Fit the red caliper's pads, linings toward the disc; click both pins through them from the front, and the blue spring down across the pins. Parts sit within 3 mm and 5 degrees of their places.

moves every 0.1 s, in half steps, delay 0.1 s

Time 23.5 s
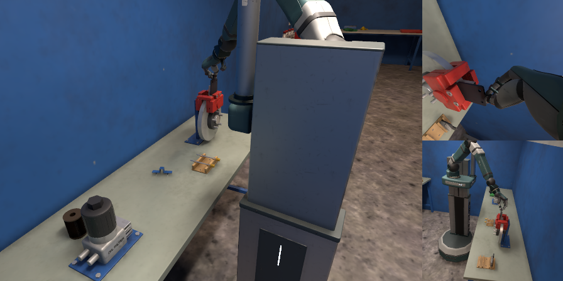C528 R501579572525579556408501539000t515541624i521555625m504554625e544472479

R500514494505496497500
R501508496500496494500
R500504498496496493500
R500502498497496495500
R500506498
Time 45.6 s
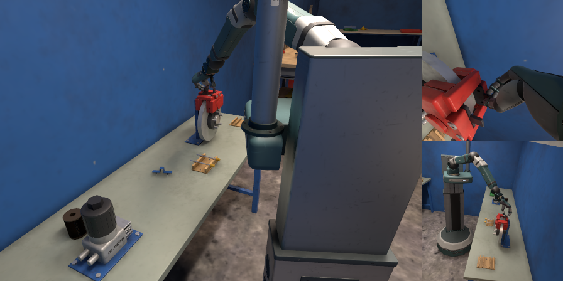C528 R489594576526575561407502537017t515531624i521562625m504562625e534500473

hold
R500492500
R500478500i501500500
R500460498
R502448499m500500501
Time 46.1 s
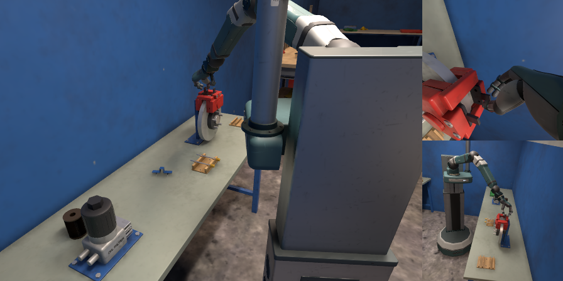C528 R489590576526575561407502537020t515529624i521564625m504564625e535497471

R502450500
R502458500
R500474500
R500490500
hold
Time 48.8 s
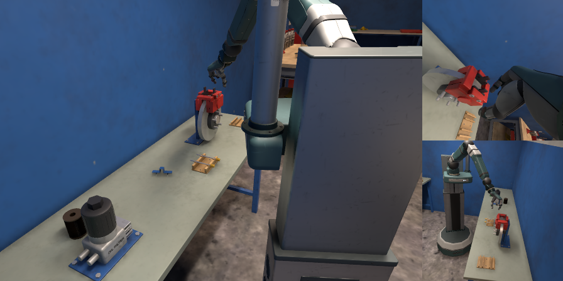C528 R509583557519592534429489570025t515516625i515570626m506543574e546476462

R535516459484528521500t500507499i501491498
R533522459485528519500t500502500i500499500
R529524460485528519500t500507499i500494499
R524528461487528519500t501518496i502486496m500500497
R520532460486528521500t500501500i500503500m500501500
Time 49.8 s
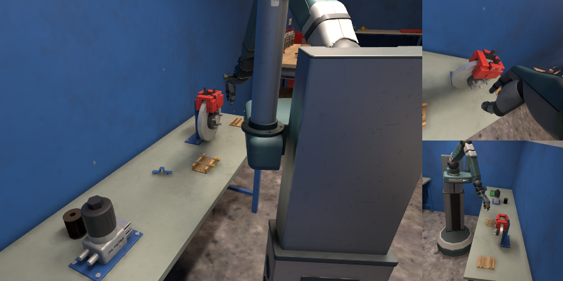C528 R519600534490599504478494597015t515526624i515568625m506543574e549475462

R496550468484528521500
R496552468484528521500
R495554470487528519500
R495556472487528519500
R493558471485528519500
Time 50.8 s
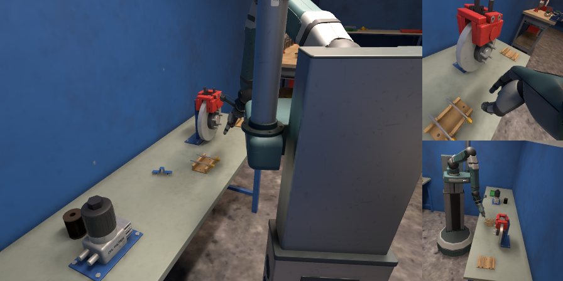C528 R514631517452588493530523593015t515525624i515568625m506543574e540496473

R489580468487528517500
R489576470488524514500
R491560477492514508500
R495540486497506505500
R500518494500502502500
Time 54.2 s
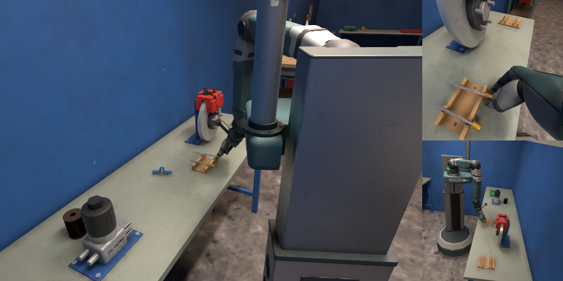C528 R506651509441581494541536584001t515535624i517558625m506544566e534510476

R549418541511504499500
R556422549513506497500
R559428552513506497500m500501499
R561432554514504495500
R562434559514504495500
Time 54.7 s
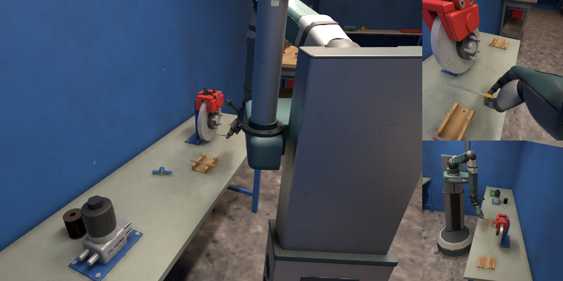C528 R521630522443582506545525585001t515535624i517558625m506544563e547494475

R562434559514504493500
R561436563514504493500
R560438565514504493500
R557438568512504493500
R550438572512502493500
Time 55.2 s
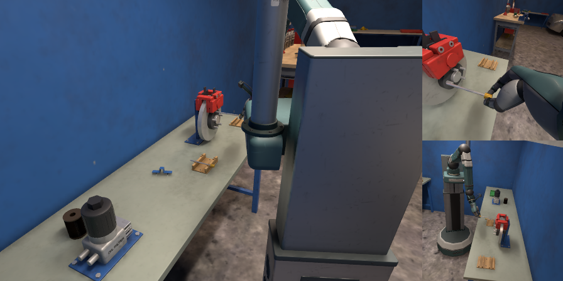C528 R537612539449584518550511586001t515535624i517558625m506545563e558484472

R534442577510500492500
R516452576510498494500
R490470557507494496500
R473488532503494497500
R480496515502496500500
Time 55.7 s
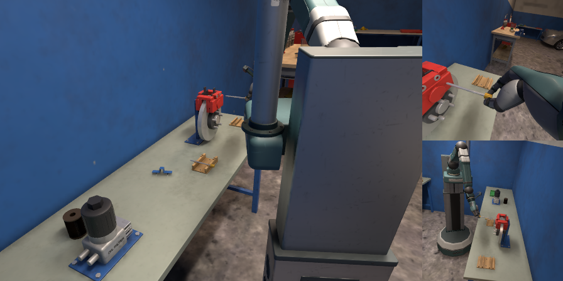C528 R541600557453585524548502588001t515535624i517558625m506545563e560483471

hold
Rt503515495
hold
hold
hold
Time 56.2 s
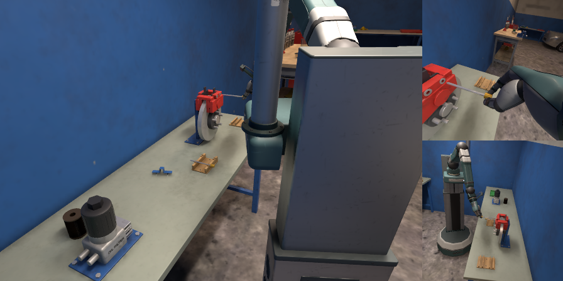C528 R539600558452585524547502588001t516535624i517558625m506545563e560483471

hold
R495498503500498500500
R488496507
R487498509500498500500
R490500508
R492498506500498500500
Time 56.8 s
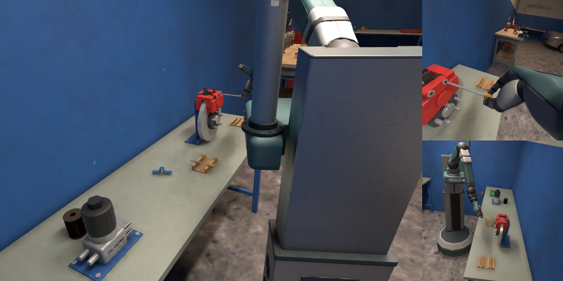C528 R537600560452585523546502589001t516535624i517558625m506545563e559484472

R495498505
hold
R498500500
hold
hold
hold
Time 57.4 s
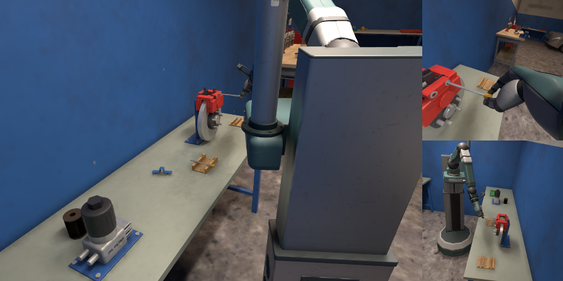C528 R536600561452585523545502589001t516535624i517558625m506545563e558484472

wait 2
R482500508495502505500
R463502515490504508500
R458504518487504509500
R461504517490504508500
R467500515492502506500
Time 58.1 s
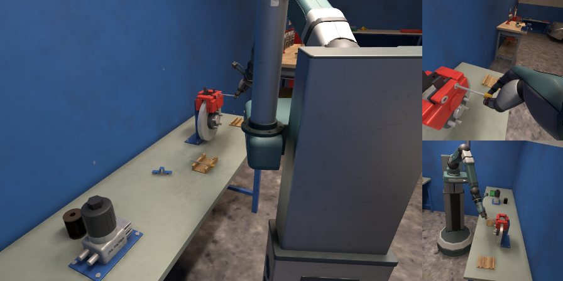C528 R527601564448583518547512587001t516535624i517558625m506545563e555487473

R474498512495502503500t503512496i501490496
R484498506498500501500t501504499i500496499
Rt501498500i500501500
R493500502500500500500t501496500i500502500
R498500501t502495500i501504500
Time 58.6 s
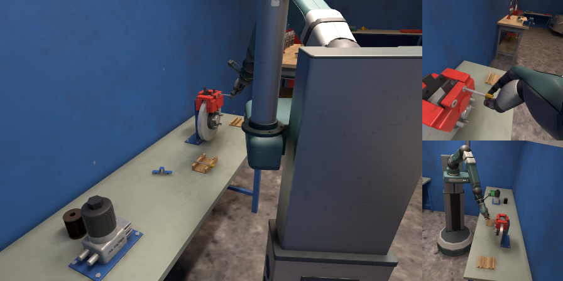C528 R524600565446583515548515587004t514533624i516561625m506545563e554488474

R502500500t501494500i500505500m500498503
Rt500496500m500497505
Ri499502500m500498507
Rm500500506
Rm500500502
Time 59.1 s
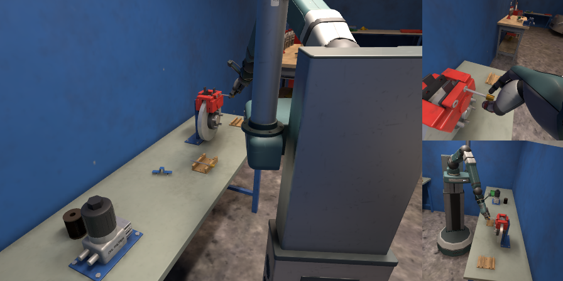C528 R524601566446583515548515587010t515528624i516565625m507542570e554489474

Rm500501504
hold
Rm500500502
R502500499m500501501
R517500492500502500500
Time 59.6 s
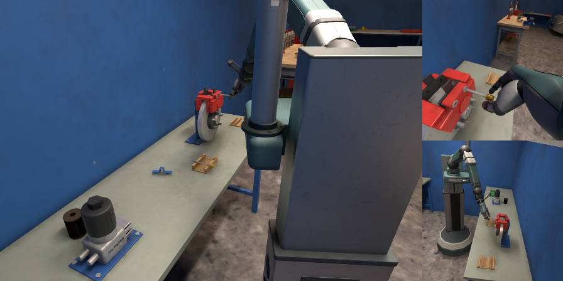C528 R524601565446583515548515587011t515528624i516565625m507543574e554489474

R529500485500504500500
R525496475502502500500
R512494470502500499500
R493494478500496498500
R480496491498496500500
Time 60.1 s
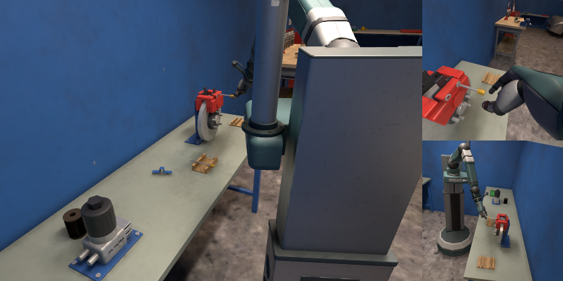C528 R528600560447583517548513587011t515528624i516565625m507544574e555484471

R474496504498498501500
R475498510495500503500
R467498515495500503500
R455500522495500503500
R444500527495498503500
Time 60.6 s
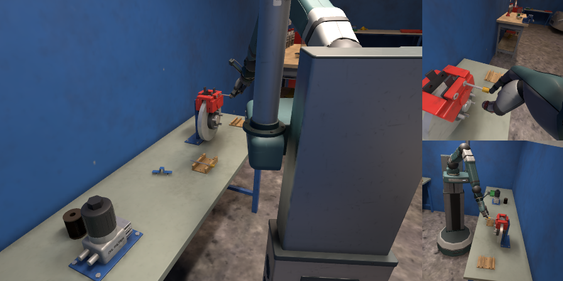C528 R524599561445583513548519586012t515528624i515566625m507544574e553486472

R438502526495498503500i501498500
R445500521497498503500
R452500519497498503500
R454500517
R459502516500498502500
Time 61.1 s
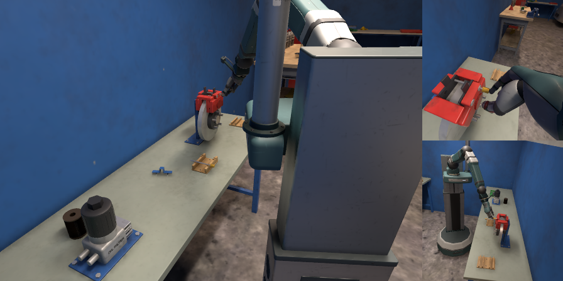C528 R513599566443582509547523585012t515528624i515566625m507544574e549490473

R468502511i501497500
R471502509501498502500
hold
hold
R469500507
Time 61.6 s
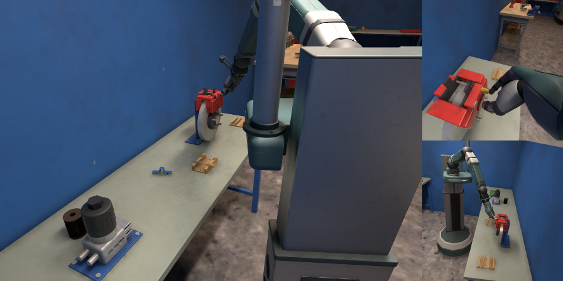C528 R513599566443582508548525584011t515528624i515565625m507544574e549491474

hold
R474502506i501499500
R490502498504500501500
R510502486502502500500t500497500i501502500
R531506467500506502500i501502500
R548512450498508501500i500503500
R538528431495508503500
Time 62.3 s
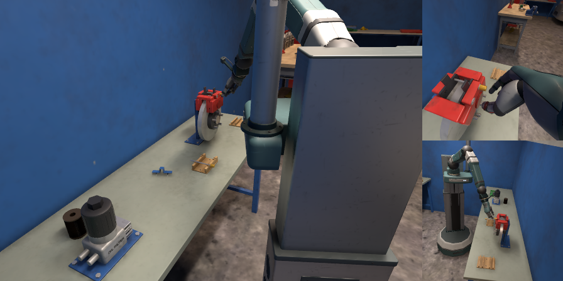C528 R518600562443582510550525583015t515526624i516567625m507544574e551486472

R519544418495506503500i499501500
R499552413493502502500
R487554412493500502500
R481556413493498502500
R476558416491498504500
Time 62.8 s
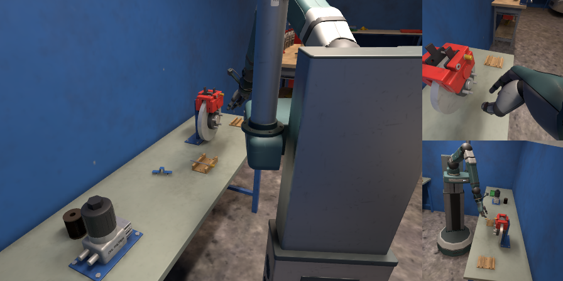C528 R520612539441580508552530580016t515525624i515568626m507544574e549485470

R472560417491498504500
R469562418491498504500
R469562420491496502500
R468562422491494502500
R467564426493494502500
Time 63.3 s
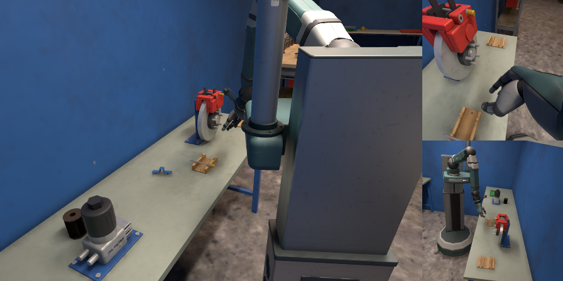C528 R513629517439579500549538578016t515525624i515568626m507544574e540493472

R469568428493494502500
R469570434494494500500
R471568443494494500500
R480556458496496501500
R488542474498496500500
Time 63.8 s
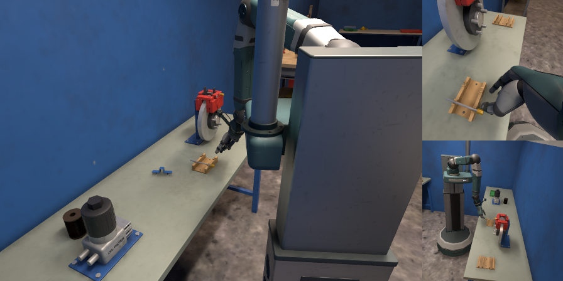C528 R505647499438578492545543578016t515525624i515568626m507544574e529508473

R495522488
hold
R500500500
hold
R500500500
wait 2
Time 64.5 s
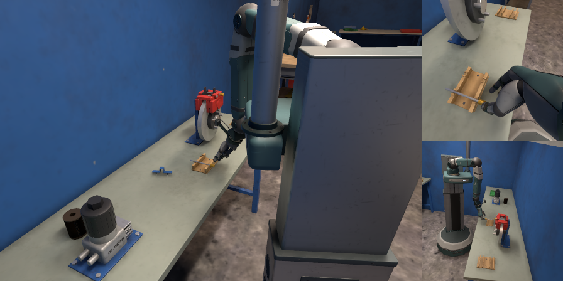C528 R504651497438578491543543579016t515525624i515568626m507544574e528511473

R486512499500496500500
R472524497500494500500
R475530494500494500500
R486530490500496500500t500504500i500494500
R494520492
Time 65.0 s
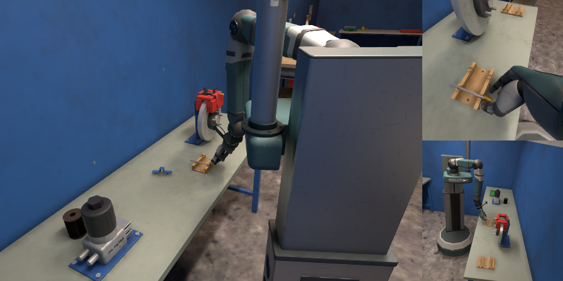C528 R499657495439578488540544581014t515526624i515567626m507544574e525517473

R497508497i500494500
R500502498t500503501i501494500
Rt500503501i501494500
Rt500504500i501494500
R500500500t500506500i501494500
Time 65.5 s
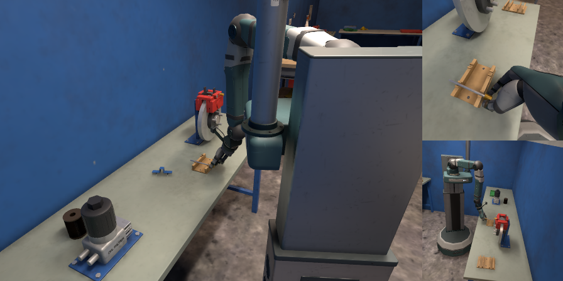C528 R499658495439578488540544581005t515531625i516558626m507544574e524518473

Rt500504499i500496499
Rt500510497i501491496m500500498
Rt501515495i502485494m500500497
Rt502517494i503484493m500500497
Ri503483493m500500497
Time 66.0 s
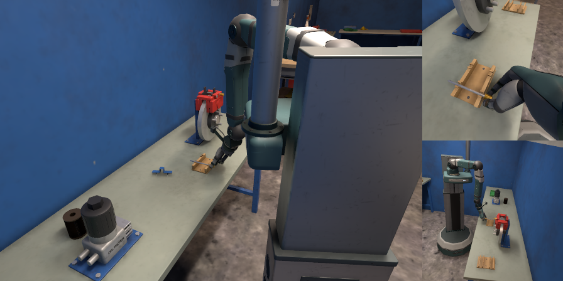C528 R499658495439578488540544581002t515533624i516556626m507544571e524518473

Rm500500497
Ri503484494m500500497
Rm500500497
R500496500502498500500
R502478500m500500497
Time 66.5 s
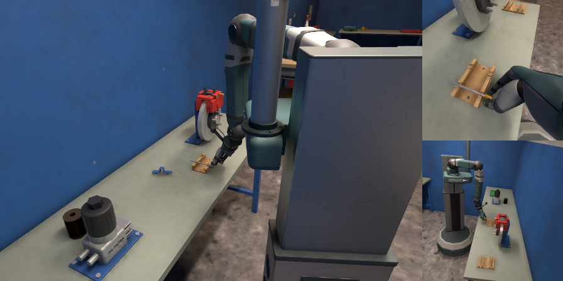C528 R499658495439578488540543581002t515533624i517556626m507544567e524518473

R505456503502500500500
R517436515506500500500i502483493m500500497
R532426529512500501500
R544424540516502500500
R552428546516504500500m500501499
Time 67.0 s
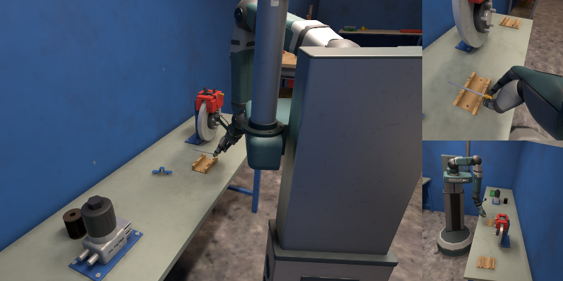C528 R505641501438579495540536584002t515533624i516556626m507544564e531503472

R556432549517504498500
R557436552519504497500
R558440556521502497500
R558442558522502495500
R559442560520502493500
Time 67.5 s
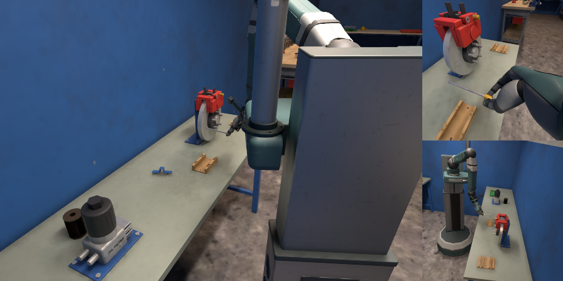C528 R521624516441580511543519588002t515533624i516556626m507545563e545491473

R559444560520504493500
R556444564520504493500
R554446565519502490500
R551446568519502490500
R544448571519502490500
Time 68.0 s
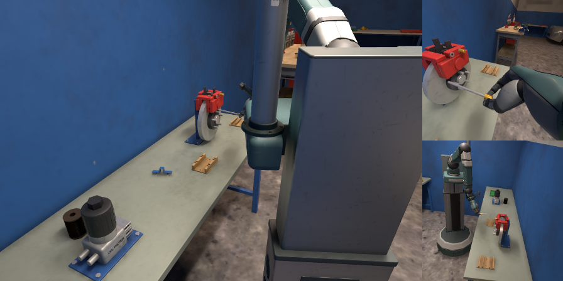C528 R535609534448581527546500589002t515533624i516556626m507545563e556483471

R527452575517498492500
R506458574513496491500
R486476554508494494500
R474490531505494497500
R481498512
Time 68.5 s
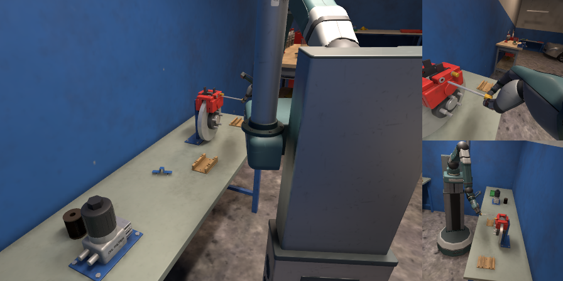C528 R536600550452581533542488590002t515533624i516556626m507545563e558483471

R493500502
hold
hold
R498500500
hold
hold
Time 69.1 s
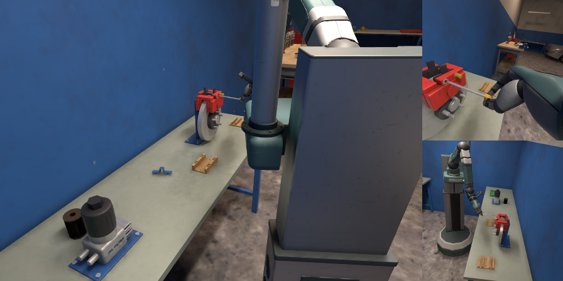C528 R535600550451581533541488590002t515533624i516556626m507545563e557483471

hold
R499504504500500500500
R496508507
R496510509
R494508507
R492502506
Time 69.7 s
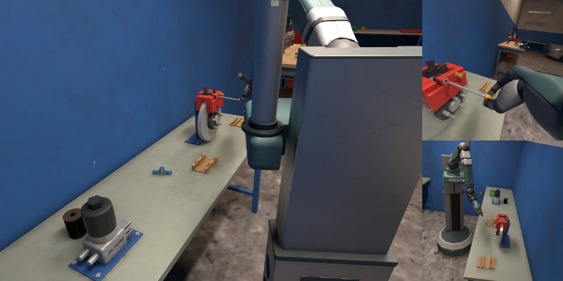C528 R534602552451581533541488590002t515533624i516556626m507545563e557485472

R492500506500498500500
R492500506
R493500504
hold
hold
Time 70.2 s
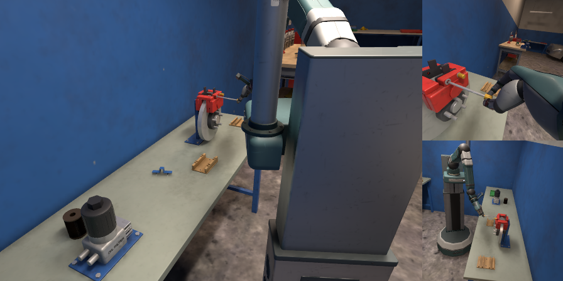C528 R532602553451581532540488591002t515533624i516556626m507545563e556486472

hold
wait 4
R498498501496500501500
R496496501489502501500
R494494500485502502500
R494494500485504502500
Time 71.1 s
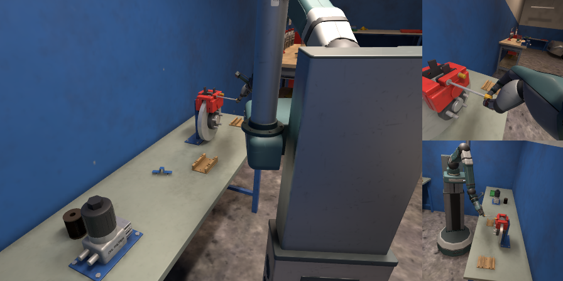C528 R531602553450582528541494591002t515533624i516556626m507545563e556484471

R493496502485504502500
R493496502485502502500
R494496500485502502500
R492494500485504502500
R486494505485504502500
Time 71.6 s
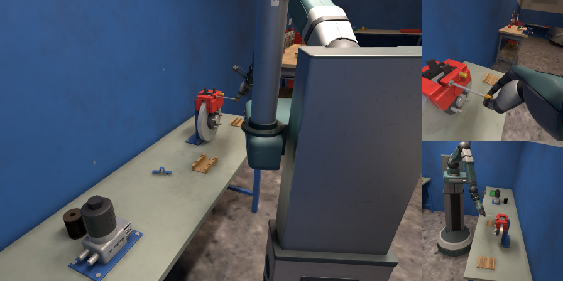C528 R529601553449584518544508589002t515533624i516556626m507545563e555482470

R479496509487502503500
R472498514489500501500
R467498516491500502500
R469500517493500502500
R476500513t501512497i502487495
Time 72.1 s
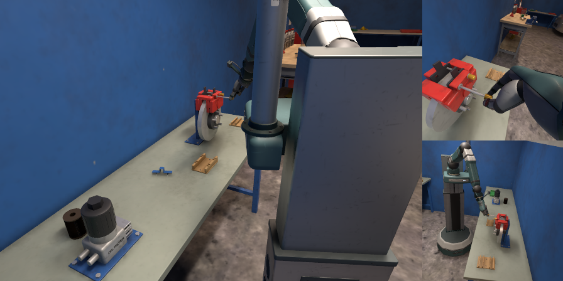C528 R521600557447585510545518588002t515533624i516556626m507545563e552484471

R486500507500500502500t501504499i501495499
Rt501499500i500501500
Rt501497500i500503500
Rt501495500i499505500
Rt501494499i499509499m500498503
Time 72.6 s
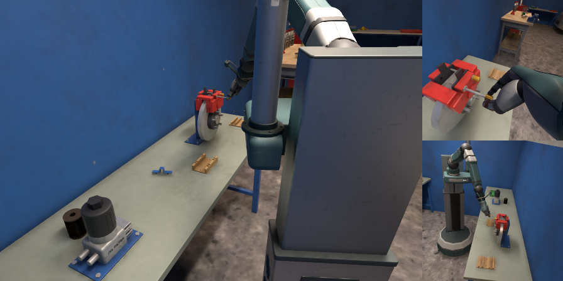C528 R520600558447584509545519588008t515530624i516559626m507545563e552485471

Rt500498500i499506500m500497505
Rm500499507
Rt500502500m500500504
Rm500500503
Rt500501500m499500502
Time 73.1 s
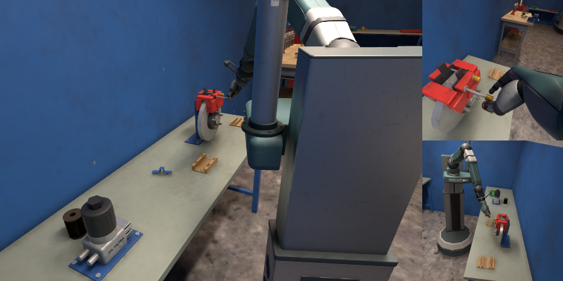C528 R520600558447584509545518588011t515528624i515566626m506542571e552485471

Rm499500502
Rm500500502
R502500499m500500502
R517500492500502500500
R529498485500504500500m500501502
R525494475
R512494470500500498500
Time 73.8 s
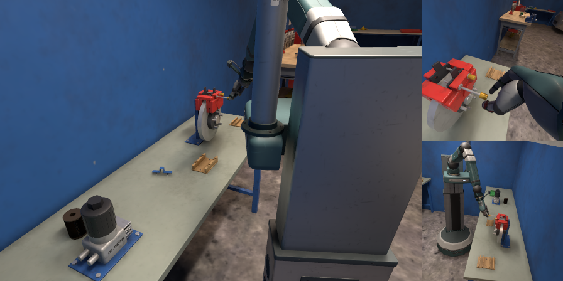C528 R524600554447584511546518587011t515528624i515566626m507543574e553482470

R493494478500496498500
R479496486500496500500
R475498500498498501500
R475498508
R469498515495500503500
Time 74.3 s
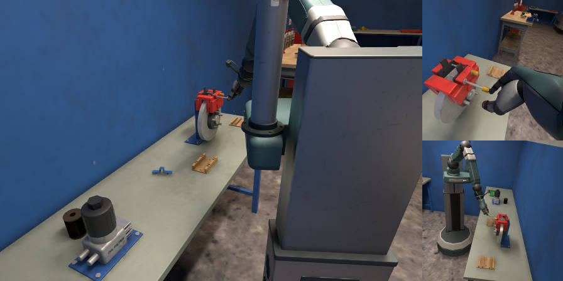C528 R521599552447584509545519587011t515528624i515566626m507543574e552481468

R458498520495500503500
R451500523495498503500i501498499
R453500521497498503500
R456500520497500503500
R458498518497500503500
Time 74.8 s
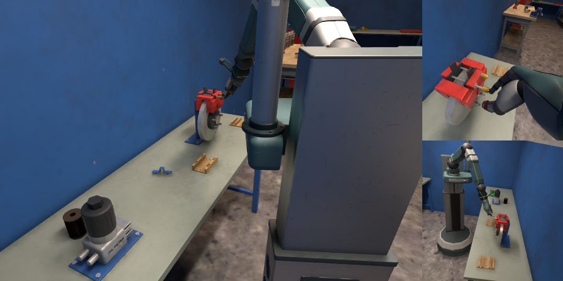C528 R512599556445583505544525586011t515528624i515565625m507543574e548485470

R461498517
R466498514500498502500
R473498510i501499500
hold
R473498510
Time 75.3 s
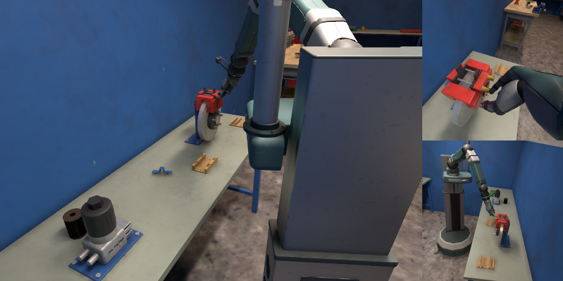C528 R509599558444583503545527585011t515528624i515565625m507543574e547487471

Ri501499501
R471498509
hold
R476500506
R492500498504500501500
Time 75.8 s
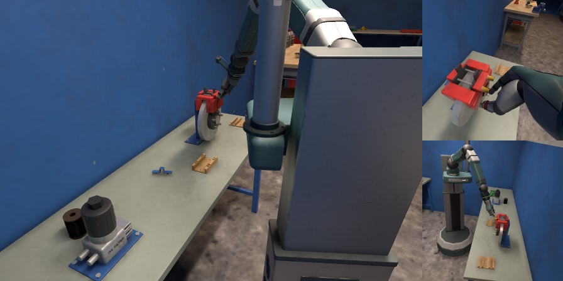C528 R509599558444583503545527585011t515528624i515565625m507543574e547487471

R516500487504502501500t500494500i501506500
R546498472505498495500i501507500
R573494465507492487500i500506500
R589490465511484482500
R593490468512478476500i499500500
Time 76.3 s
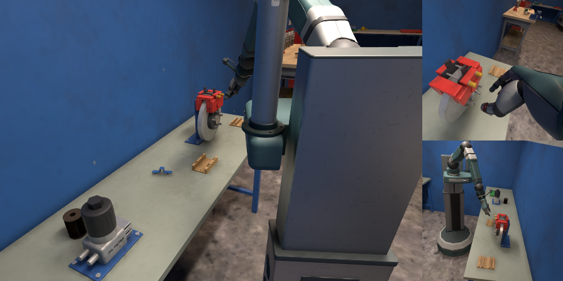C528 R524598551451587505541518589020t515523624i516571626m507543574e553480467

R590490469511476472500
R585488472511476472500
R581488475509476471500
R576488476509476471500
R574488477509476471500
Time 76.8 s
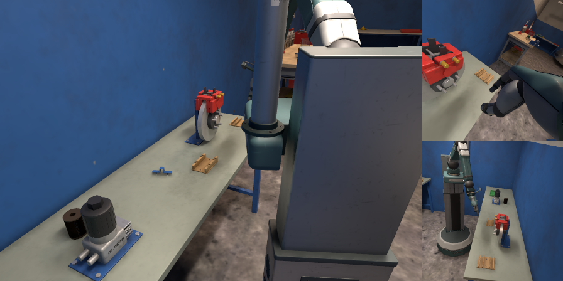C528 R547595544474596507523499597020t515522624i515571626m507543574e563472462

R571488479508478469500
R571490479508478469500
R571490479508478469500
R571490479506478468500
R573488479506480468500
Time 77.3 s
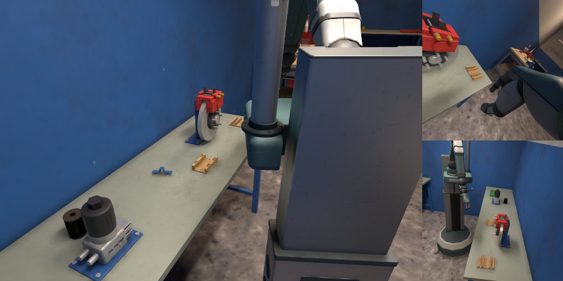C528 R567592538501599512500488599020t515522624i515571626m507543574e570467458

R573488479504480468500
R573488479504480466500
R575490480502482466500
R580490479502482466500
R583488480501484465500
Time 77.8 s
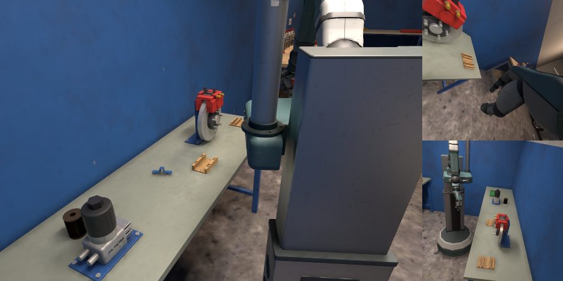C528 R588589533529594518478488597020t515522624i515571626m507543574e577464454

R586488476499486465500
R589486475499486465500
R588488477498488467500
R577490482499494473500
R557492486499496481500
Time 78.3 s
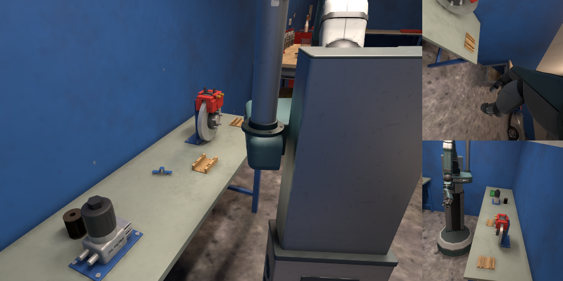C528 R611585527554582522465498594020t515522624i515571626m507543574e584463450

R531496491
R511498497
hold
hold
R502500499500500500500
hold
